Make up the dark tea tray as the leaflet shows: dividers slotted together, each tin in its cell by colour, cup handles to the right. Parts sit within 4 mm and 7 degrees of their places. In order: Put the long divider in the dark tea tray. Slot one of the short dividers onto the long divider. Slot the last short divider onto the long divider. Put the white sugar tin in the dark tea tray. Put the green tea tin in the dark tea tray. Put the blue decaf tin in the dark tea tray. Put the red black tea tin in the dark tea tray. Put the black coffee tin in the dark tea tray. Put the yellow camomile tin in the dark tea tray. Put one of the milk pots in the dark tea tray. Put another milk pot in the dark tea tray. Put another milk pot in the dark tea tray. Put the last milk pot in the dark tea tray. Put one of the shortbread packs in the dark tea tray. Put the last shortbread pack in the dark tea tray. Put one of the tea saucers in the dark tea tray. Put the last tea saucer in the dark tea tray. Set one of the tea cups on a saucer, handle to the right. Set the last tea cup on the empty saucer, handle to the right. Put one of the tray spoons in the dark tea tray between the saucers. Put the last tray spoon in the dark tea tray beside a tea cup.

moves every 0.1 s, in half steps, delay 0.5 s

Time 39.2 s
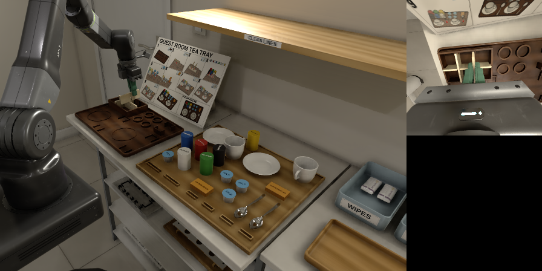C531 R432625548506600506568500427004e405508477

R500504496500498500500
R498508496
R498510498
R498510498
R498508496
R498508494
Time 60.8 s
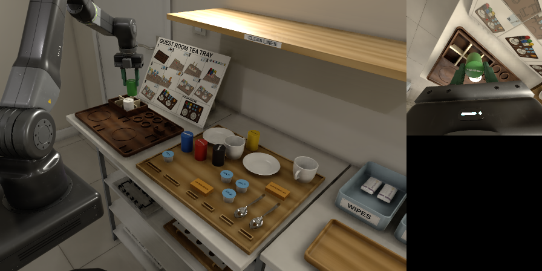C531 R429618553500600499600500497042e405509477

R502498496
R502498494
R502498494
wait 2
R500508498502498500500
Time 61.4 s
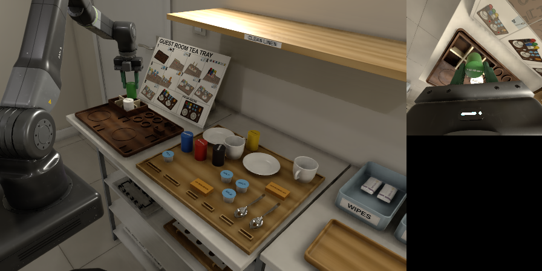C531 R429620554500600500600500497042e405511480

R502522500
R502536500
R500542498
R498538496
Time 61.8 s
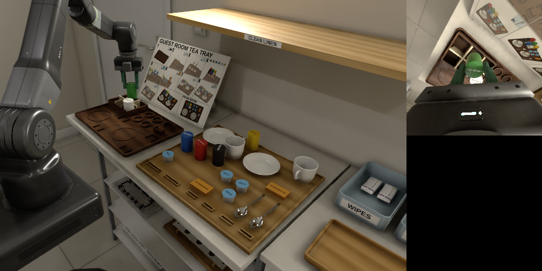C531 R429620553500600499600500497042e405511479

R500528496
R500514498
hold
hold
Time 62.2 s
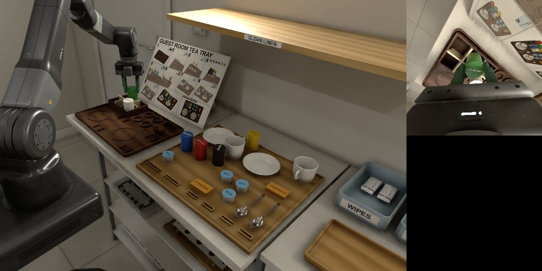C531 R429626554500600500600500498042e405513481

R500500498500500500512
hold
hold
hold
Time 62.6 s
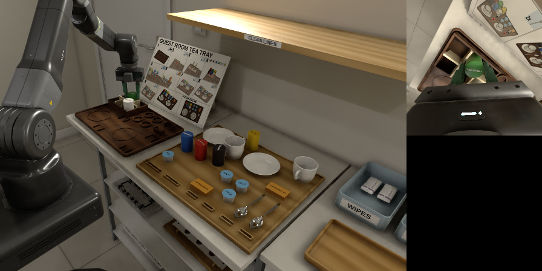C531 R429631553500600500600500498042e406515484

hold
hold
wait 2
R502468494
R509442486
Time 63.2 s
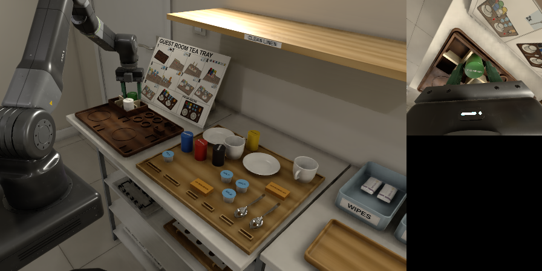C531 R429632554500600500600500498054e406516484

R528438462
R548452435
R561470419
R565490412500500500503
R567500408
R569502408
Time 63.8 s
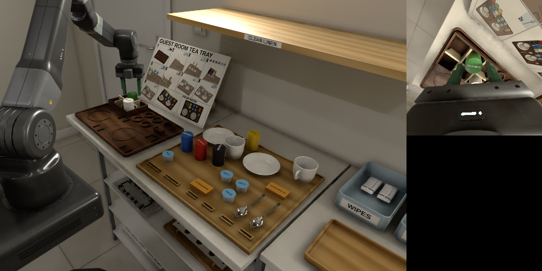C531 R430625553500600500600500498054e406512481

R569502408
R569502408
R567502408
R567504410
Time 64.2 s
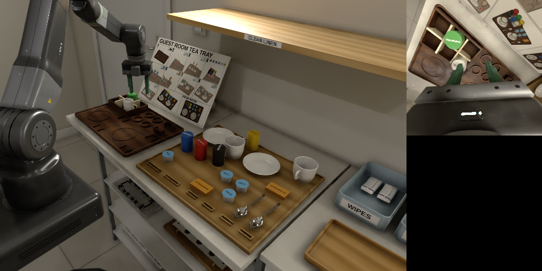C531 R440619539500600500600500498054e411503470

R569504410
R569502410
R567502408
R567504408
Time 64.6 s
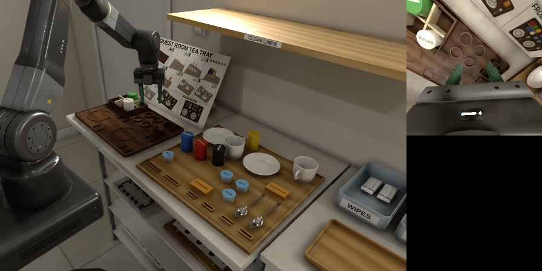C531 R457620517500600501600500498057e419498460

R567504410
R565504414
R552504429
R537506448
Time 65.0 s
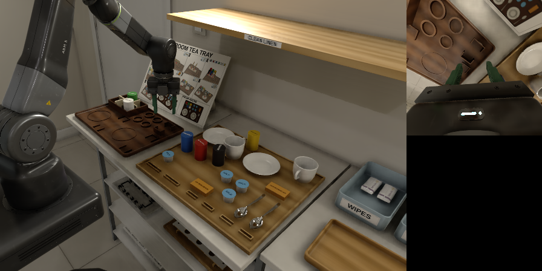C531 R473621497500600501600500498057e427495452

R520504473
hold
hold
hold
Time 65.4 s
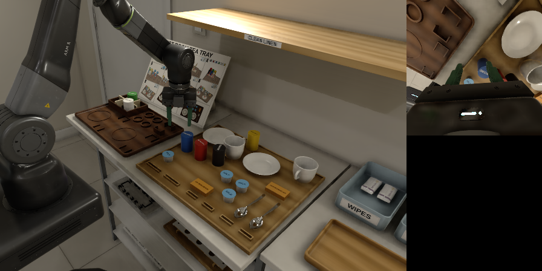C531 R486622480500600501600500498057e435494444

R498498498
hold
hold
R496498500
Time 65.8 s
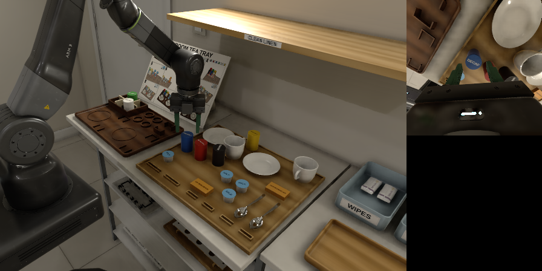C531 R493623471500600500600500498057e438495442

hold
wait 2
R498516502500502500500
R496532504
R498538502
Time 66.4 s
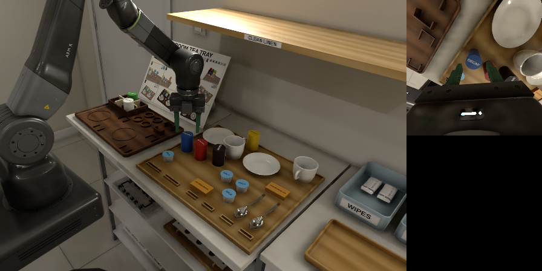C531 R493623471500600500600500498057e438495442

R498532500
R498520498
R498506498500500500500
hold
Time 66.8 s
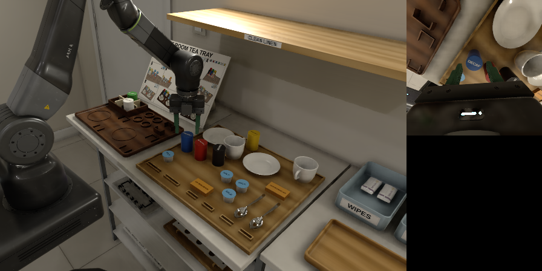C531 R493625471500600500600500497057e439495443

R498498500500500500479
hold
hold
hold
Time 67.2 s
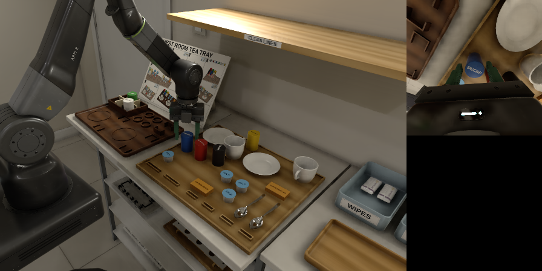C531 R492631471500600500600500497057e442499446

hold
hold
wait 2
R492478506500500500490
R479458519
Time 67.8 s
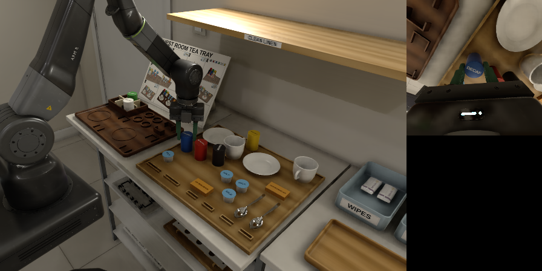C531 R492631471500600500600500497042e442499446

R458456540
R438468559
R428476570
R426478572
R426476572
R428478570
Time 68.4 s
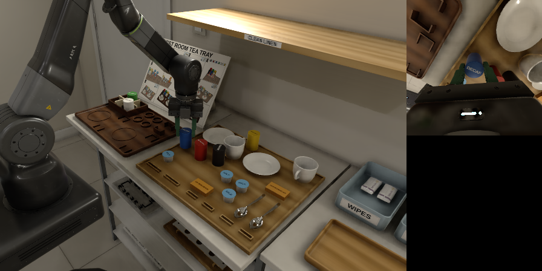C531 R491627473500600500600500497042e439496445

R428478570
R428478572
R428478570
R428478570
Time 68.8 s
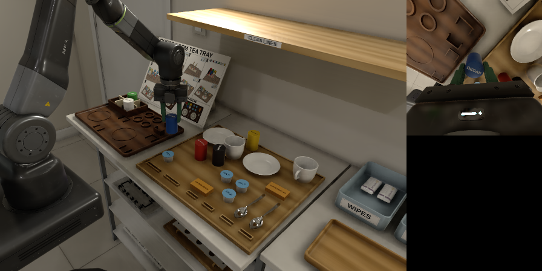C531 R476621488500600499600500497042e428494448

R428480570
R428480570
R428482572
R426484572
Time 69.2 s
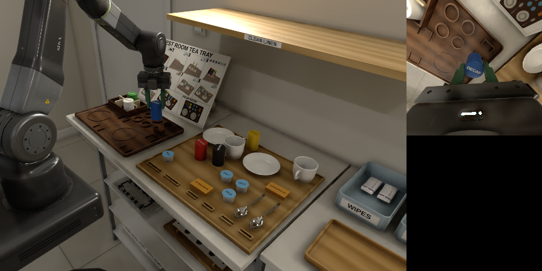C531 R462617502500600500600500497042e419493452

R426490570
R428496570
R432512566
R441530557
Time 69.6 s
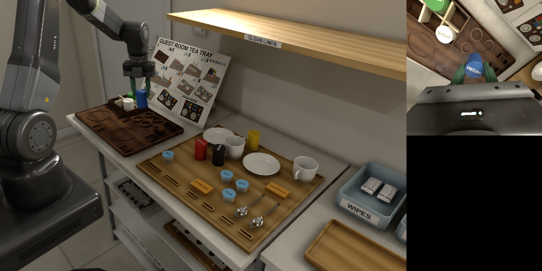C531 R445612520500600499600500497042e411494457

R464542534502498500500
R487544513
R498526500
R500508496
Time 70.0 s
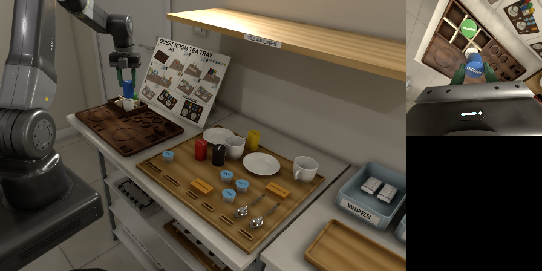C531 R429610536500600499600500497042e404498464

R500498496
hold
hold
hold
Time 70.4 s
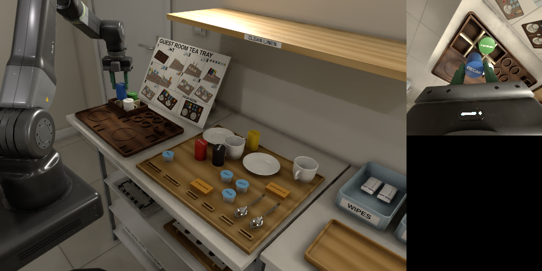C531 R420619545500600500600500498042e400504473

hold
R502498496
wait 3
R500508500498500500500
R500520500
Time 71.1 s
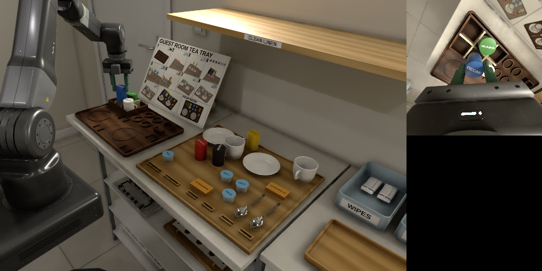C531 R420620545500600500600500498042e400505473

R500536500498502502500
R500542498
R500538496500500500500
R500530496
R500516496
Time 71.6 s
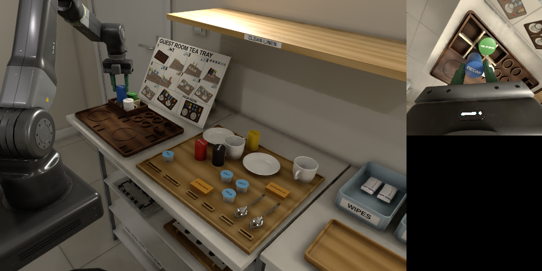C531 R420620545500600499600500498042e400505474

hold
hold
R500498498
hold
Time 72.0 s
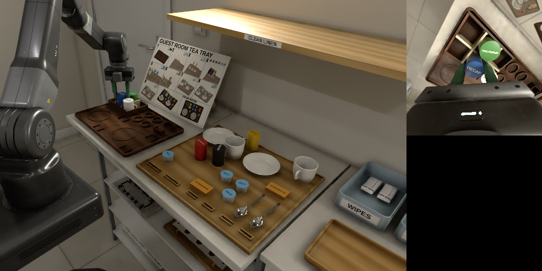C531 R420629545499600498600500497042e401510479

hold
hold
R500498498500500500510
R500498498500500500508
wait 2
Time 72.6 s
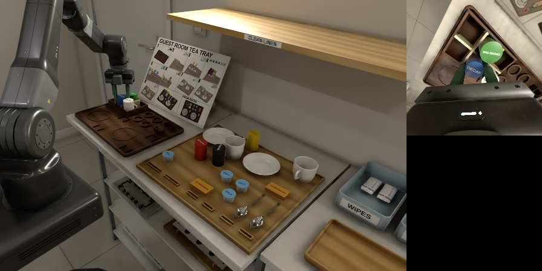C531 R420631545500600498600500497042e401510480

hold
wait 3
R500474498
R504450492
R528450468502498500500
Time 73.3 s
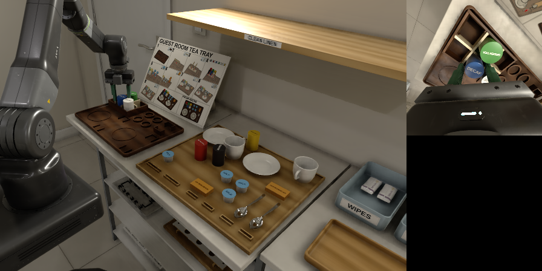C531 R420631545500600498600500497050e401511480

R555466443502498500503
R570482428500498500500
R573492424500498500504
R573498422500498500500
R575498422500498500506
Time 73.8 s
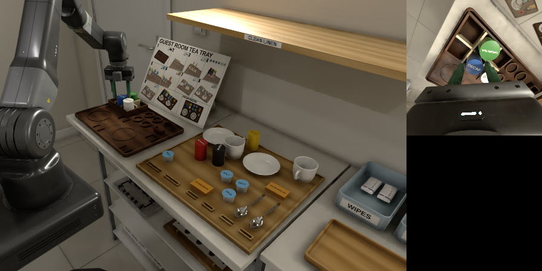C531 R421626545500600498600500497050e401508477

R575498422
R575498420500498498500
R575498422
R573498422500498500500
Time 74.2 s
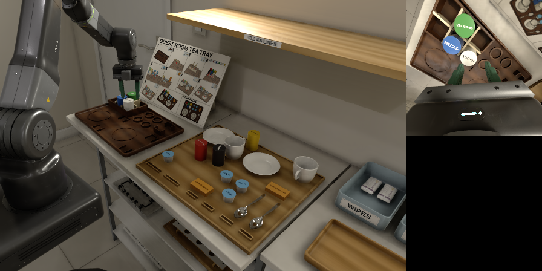C531 R434621531499600499600501499050e408501468

R573498424500498500500
R573500422498498498500
R575500422498498498500
R575498422500498500500
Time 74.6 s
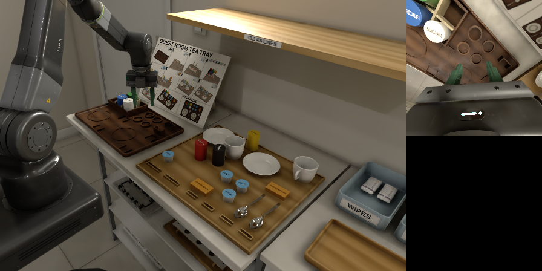C531 R451621514499600500600501501056e416497460

R573498422500498500500
R573498424500498498500
R573498424500498498500
R573500424
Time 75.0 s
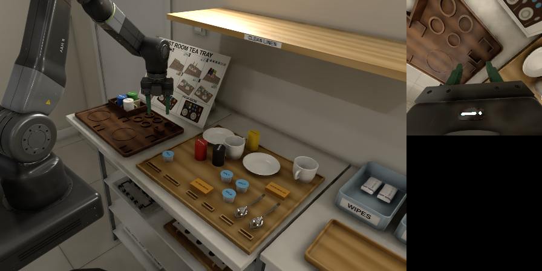C531 R467621498500600500600500502056e424494452

R573500424500498498500
R570500428
R556504439498498500500
R539506456498498500500
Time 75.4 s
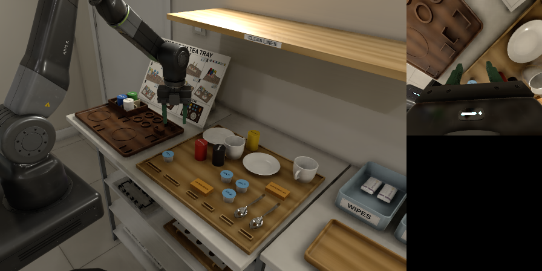C531 R483621481499600500600501504056e433494445

R519504477
hold
hold
hold
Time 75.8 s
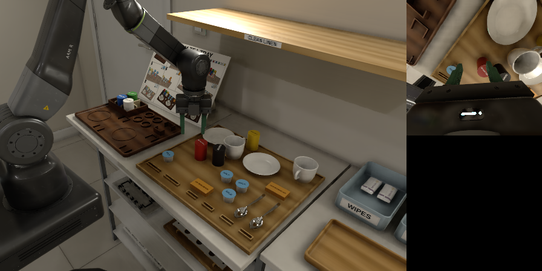C531 R499622465500600501600500505056e442495439

R498498500
hold
R496498500
R496498502
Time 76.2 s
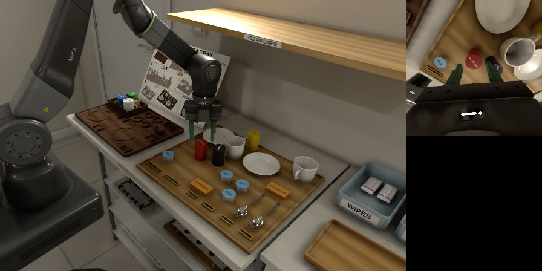C531 R505623459500600500600500506056e446496437

hold
hold
hold
R496516500
R496534502
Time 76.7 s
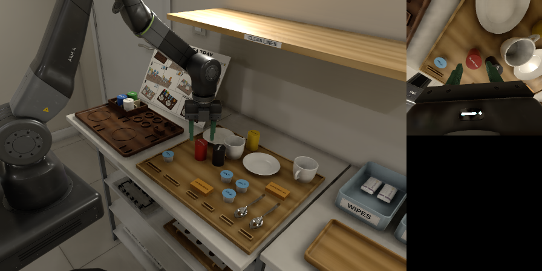C531 R505623459500600500600500506056e445496437

R498540502
R498534500
R498518498502498498500
hold
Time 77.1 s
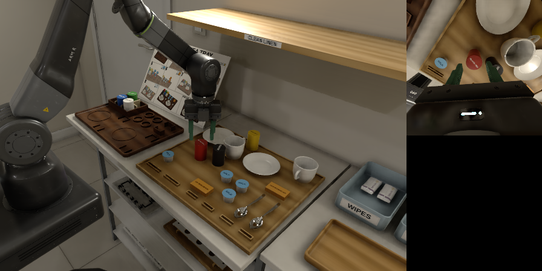C531 R505623459500600500600500506056e445496437

R498498500500500500500
R498498500500500500480
R498498500500500500500
hold
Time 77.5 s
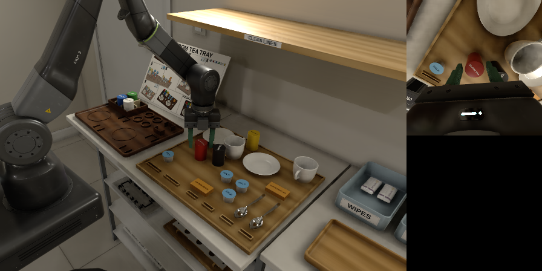C531 R505631460500600500600500506056e449500440

hold
hold
hold
R491478510
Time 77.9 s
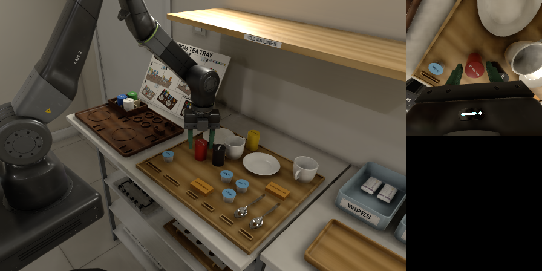C531 R505631459500600500600500507055e450500440

R479458523500500500492
R457458548
R440472571
R431480582
R429480582
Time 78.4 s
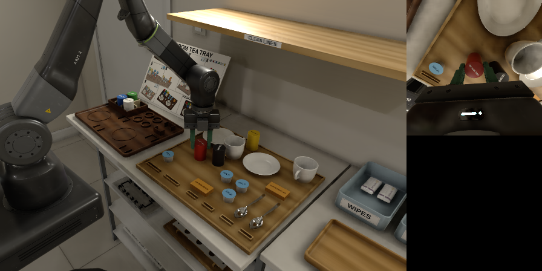C531 R504631460500600500600500507042e450500440

R429480582
R431482582
R431482582
R431482582
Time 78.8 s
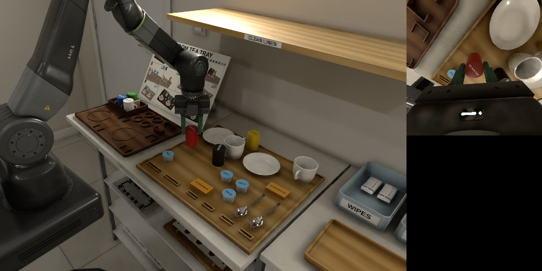C531 R495623472500600500600500507042e441496442

R431482580
R431482580
R431482582
R431482582
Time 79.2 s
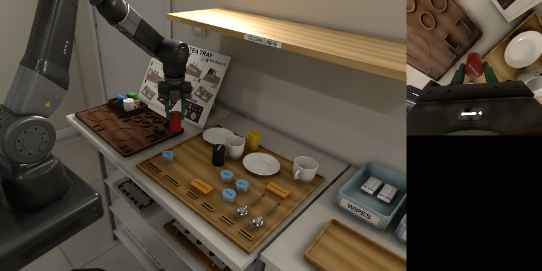C531 R481620488500600500600500507042e431494448

R431482580
R431482580
R431484582
R433486582
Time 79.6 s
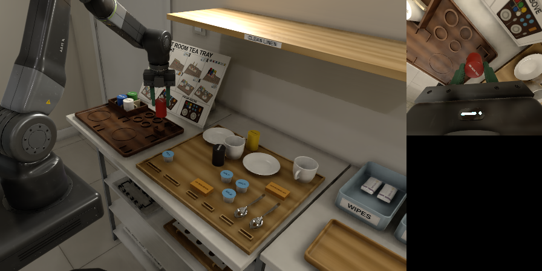C531 R465616508500600500600500507042e422495454

R433488580
R431492580
R431494582
R433498580
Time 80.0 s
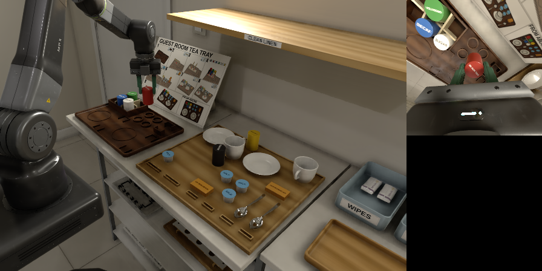C531 R450612527500600500600500507042e415497461

R435512576
R442528567
R463542542
R485544515
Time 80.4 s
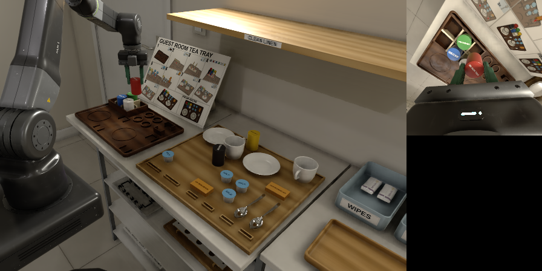C531 R435610545500600500600500507042e408502470

R498528502
hold
hold
hold
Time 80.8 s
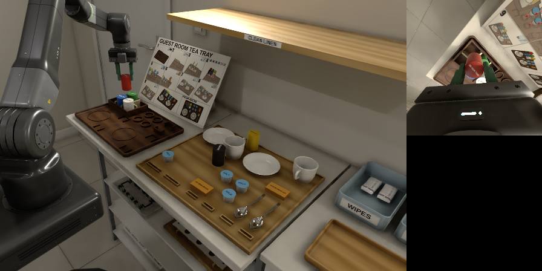C531 R421615561500600499600500507042e402511481

hold
R500498496
R502498494
hold
hold
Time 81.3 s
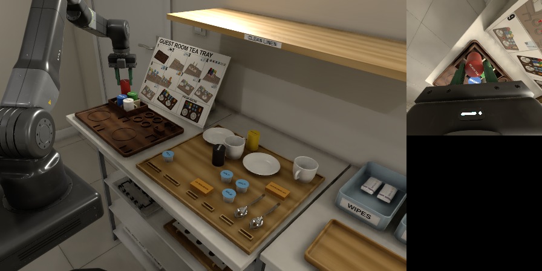C531 R421620563500600500600500507041e401515484

hold
R500508498498502500500
R500520500
R500532500498500500500
R500538498
R500536496
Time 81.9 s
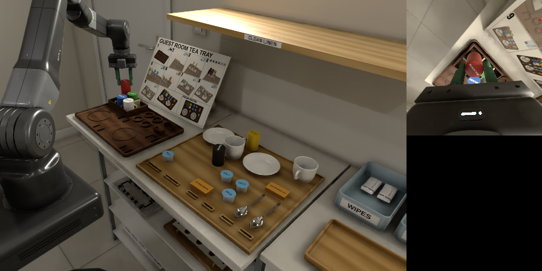C531 R421620562500600500600500507041e401515484

R500526496
R500512498
hold
hold
